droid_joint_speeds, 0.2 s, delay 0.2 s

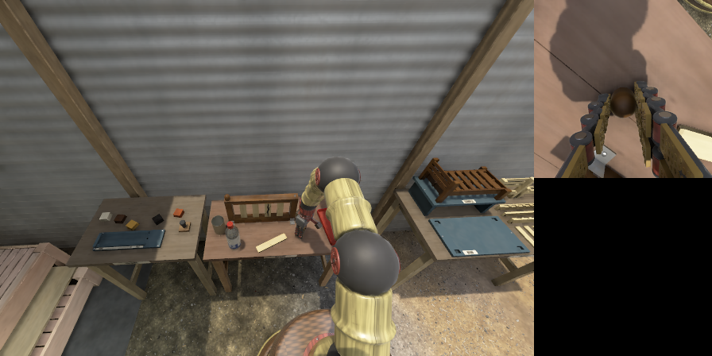R joints 10 44 38 76 1 22 -50, 604 -95 27, 1 0 -100, -63 77 0, 27. Torso joints 261. Camera 55 179 1083, 68 -11 -73, -15 -99 0

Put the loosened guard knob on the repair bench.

[0.00, 0.00, 0.00, 0.00, 0.00, 0.00, 0.00, 0.68, 0.000]
